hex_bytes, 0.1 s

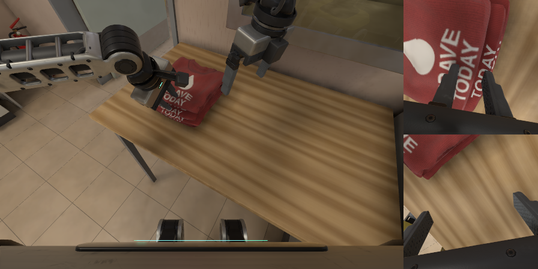R 103 259 333, -12 99 7, 80 6 60, 110. L -92 347 354, 21 91 37, -44 42 -79, 32. Base. Head 0 56. Camera 1175, 0 83 56, 100 0 0

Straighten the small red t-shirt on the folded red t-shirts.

800800800800800800000800800800800800800B58800800800800800
